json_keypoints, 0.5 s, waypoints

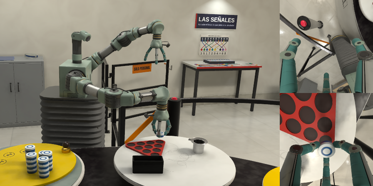R 572 -393 151, 0 0 -100, 26 97 0, 40, tips 0 -28 146, 25 14 146, -24 14 146. L 560 101 501, 0 0 -100, 0 -100 0, 142, tips 0 82 147, 71 -41 147, -71 -41 147. Base. Camera 394 -2067 837, 3 97 -26, 100 -2 4
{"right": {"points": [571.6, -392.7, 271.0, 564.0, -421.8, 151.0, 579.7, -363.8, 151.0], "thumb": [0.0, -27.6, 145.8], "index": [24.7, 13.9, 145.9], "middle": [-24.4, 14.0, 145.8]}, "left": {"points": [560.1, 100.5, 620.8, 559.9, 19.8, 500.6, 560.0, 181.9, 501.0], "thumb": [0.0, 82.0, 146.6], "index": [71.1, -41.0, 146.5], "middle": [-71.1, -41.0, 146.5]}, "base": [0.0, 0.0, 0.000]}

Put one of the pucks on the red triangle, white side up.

{"right": {"points": [570.4, -392.9, 269.8, 565.0, -414.9, 149.8, 576.9, -371.3, 149.8], "thumb": [0.0, -18.0, 142.3], "index": [11.5, 6.8, 140.7], "middle": [-11.4, 6.9, 140.3]}, "left": {"points": [559.8, 101.9, 620.9, 559.7, 21.0, 500.9, 559.8, 183.1, 501.0]}, "base": [0.0, 0.0, 0.001]}
